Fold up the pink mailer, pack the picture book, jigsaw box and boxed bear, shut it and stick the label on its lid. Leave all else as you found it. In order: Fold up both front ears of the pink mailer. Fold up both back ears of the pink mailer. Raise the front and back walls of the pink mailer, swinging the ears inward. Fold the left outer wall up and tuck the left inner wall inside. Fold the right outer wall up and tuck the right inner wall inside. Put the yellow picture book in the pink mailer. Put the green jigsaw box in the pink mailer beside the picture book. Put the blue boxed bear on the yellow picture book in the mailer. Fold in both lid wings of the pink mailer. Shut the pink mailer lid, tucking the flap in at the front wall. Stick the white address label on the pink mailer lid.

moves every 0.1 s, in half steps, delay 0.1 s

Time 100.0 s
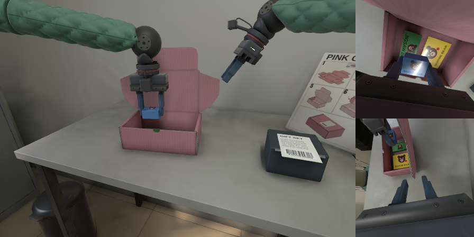C523 R537533402443582508515501599036e611491278 L480558391500600500599500485053e354473378

L583500483500510500500e596518510
L547498491
L513498496
hold
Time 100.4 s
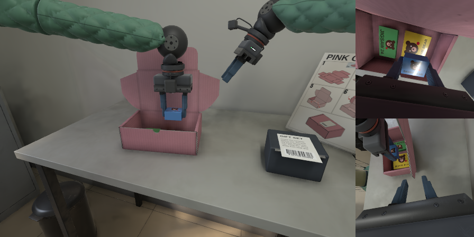C523 R537533402443582508515501599036e611490278 L495558388499600499598500480053e372474380

hold
hold
hold
L500528504502502499500
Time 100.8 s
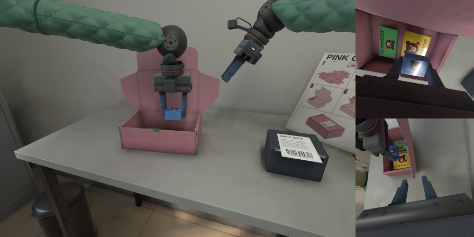C523 R537533402443582508515501599036e611490278 L495558388500600500598500480053e372474380

L500558509
L496574506e521552501
L496574502e518546500
L497558499e522540500
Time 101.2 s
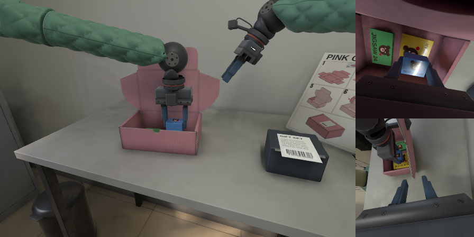C523 R537533402443582508515501599036e611490278 L495571390500600500598500479053e373480380

L499536498500500500512
L498516496
hold
L497496499
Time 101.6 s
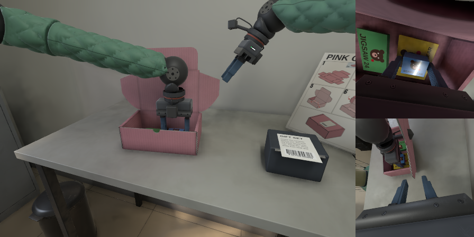C523 R537533402443582508515501599036e611491278 L496578389500600500598500479065e375484380

hold
hold
hold
hold
L498456496
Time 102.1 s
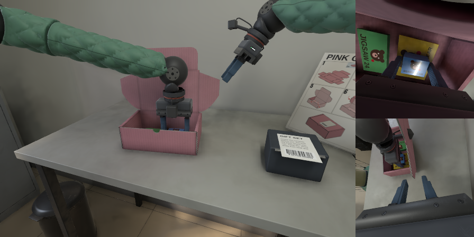C523 R537533402443582508515501599036e611491278 L495578390500600500598500479065e375484380

L496416497500500500470e496464502
Re491504513 L487388500501506497500e484448499
L470386501503514496500e465450497
L429410505505534493500e421466491
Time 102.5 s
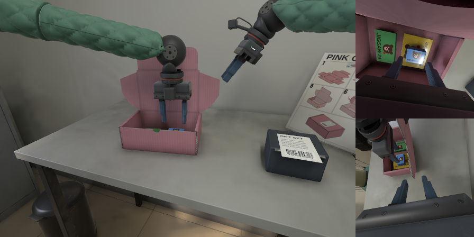C523 R537533402443582508515501599036e611490278 L494561390501600501597499476046e372476380

L393442507506554488500e381488484
L375462511507564486500e364502474
L372462510508566485500e357506464
L376464509509566487500e359510456
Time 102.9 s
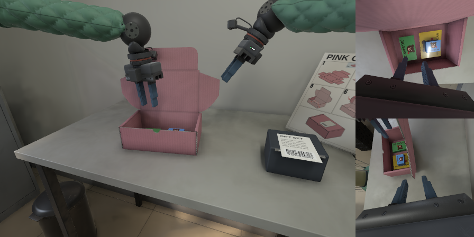C523 R536533402443582508515501599036e611491278 L472549392511599504580494440035e346470376

L380464509507566488500e372510450
L380462513507568488500e370512442
L384456522509570487500e386516442
L419442548508572485500e430506460
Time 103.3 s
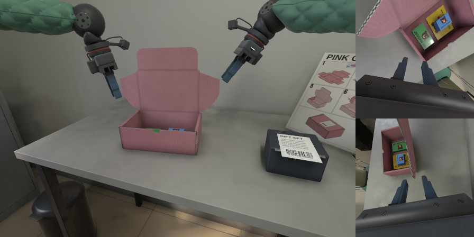C523 R537533402443582508515501599036e611491278 L447541394522597502541492409035e316471364

L460434574508572485500
L495428596509572487500
L515434597509566487500
L535476574506542490500e562508537
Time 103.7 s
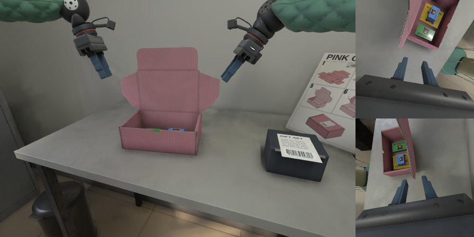C523 R536533402443582508515501599036e611491278 L439527411532595494490497401035e306471359

L547516546
L535520518
L512506503
L499496498
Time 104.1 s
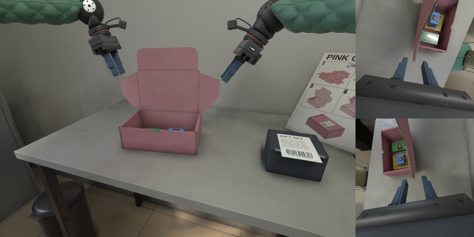C523 R536533403443582508515501599036e611491278 L446529420534594491478498403035e315473364

hold
R497500499 L501500497
R488516499498504501500 L509518496501498502500
R479534497498506501500 L518538491501496502500
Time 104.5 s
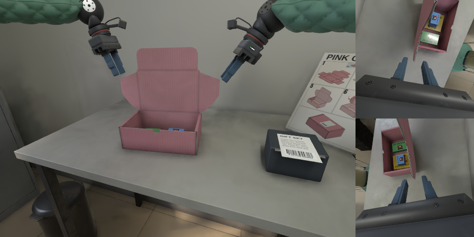C523 R536533402443582508516501599036e611491278 L447529420534594492478499402035e316473365

R472542498500504500500 L520546490
R473534500502502499465 L516542492500498500465
R479520499 L509526496
L503508496
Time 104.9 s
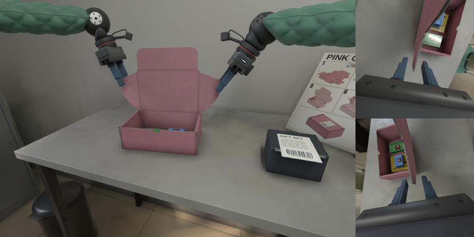C523 R531542402443582509518501598025e610495279 L451539419533594492480499402035e318477366

hold
hold
hold
R501496497500502500500 L498496496500498500500
R498496492500516500500e502496499 L498496492500486500500e505498506
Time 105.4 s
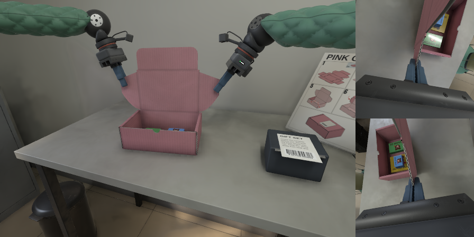C523 R530542402443582510518501598002e610495279 L451539419533594492480499402002e319477366

R497496484500532500500e511492481 L497496484500470500500e498492496
R492494473499550498500e518488469 L499496474500452500500e494490496
R487496468499562498500e519486466 L501496469500438500500
R482496471499566498500e516484473 L505496469501436502500
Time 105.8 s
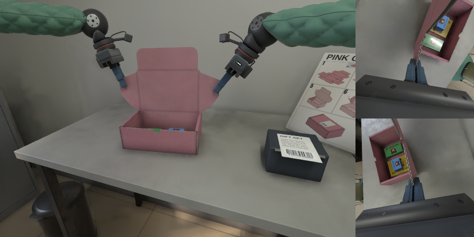C523 R530542400447582522540501592002e614493273 L450539416534594499501499400002e316475365

R479498475497564499500e510480484 L509498472501438502500
R475498476497562499500e503488496 L510498475500438500500
R473500480499564498500e494522510 L515500475500436500500e527498514
R469500482500564500500e484566519 L517498474503436501500e531534518
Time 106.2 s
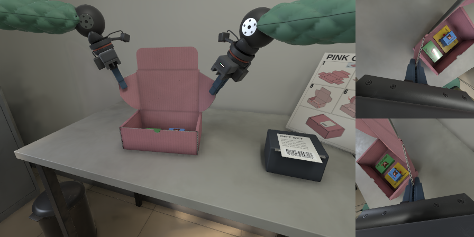C523 R526542394464582544578501563002e618488266 L452539410530594515547499412002e315471364

R467502482502566499500e475598527 L520500473504436500500e535574521
R464502484504572500500e459608544 L525502473505430497500e546588522
R458506487509578500500e450590562 L529504473509422496500e560566524
R457508489514574502500 L529506473514426493500
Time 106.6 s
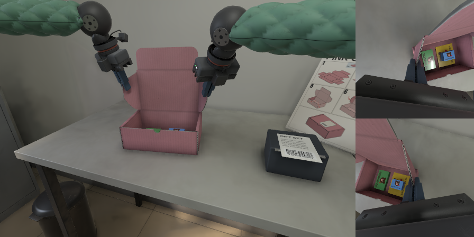C523 R519542391490581558598499517002e614504270 L456539405519594530583501445002e321481367

R463510487521566501500 L525510473520436490500
R472514483529544500500 L515514471527458487500
R482520480534522497500 L505518469534478488500
R491522477535508494500e497544479 L499522470538492491500e504528500
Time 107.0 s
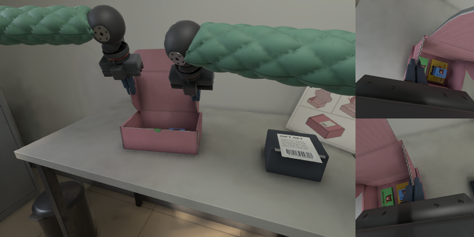C523 R512545388519571568596502471002e605516280 L461542400507587549599499488002e331487371

R493526477536502492500e500540473 L496526473538498491500e500530500
R497526479535498490500e503538470 L494528478537504493500
R499526483532494489500e504536467 L492528479535506494500
R503518488523492489500e507522472 L491522486526510499500
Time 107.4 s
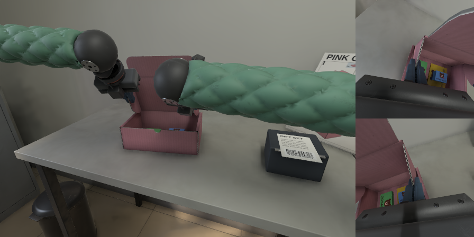C523 R511550384524549584595505470002e606525274 L460547394511570571599496489002e330492371

R504512489515490490500 L491514491519512502500
R504506494507490492500 L493508495509510505500
R503502496501492493500 L494502496503508505500
R502498499
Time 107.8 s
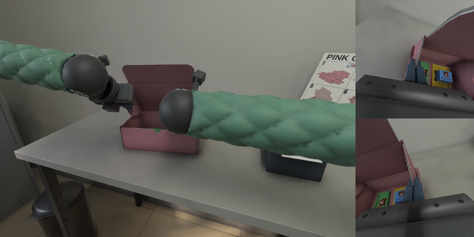C523 R512553382520536591597502477002e608527267 L459550393516558580598499481002e328495370

hold
hold
L499500498500502500518
hold
hold
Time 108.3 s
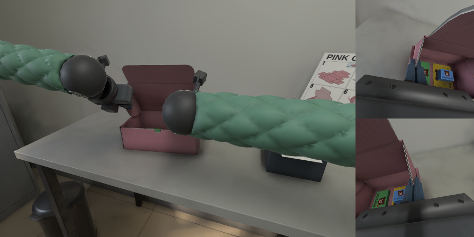C523 R512553382519536591598501479002e609527267 L458550393517558580598501479002e327495369

hold
hold
hold
L494488487
